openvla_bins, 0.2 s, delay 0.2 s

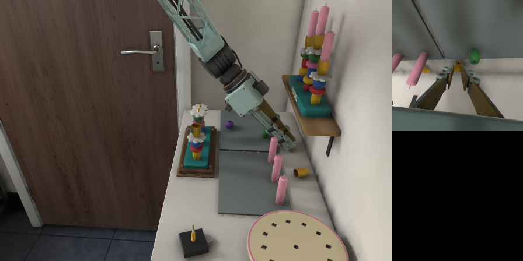R 292 29 995, 67 72 18, 33 -51 79, 26. Base. Camera 599, -1 -84 -54

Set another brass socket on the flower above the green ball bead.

126 124 126 128 129 128 29 128 128 128
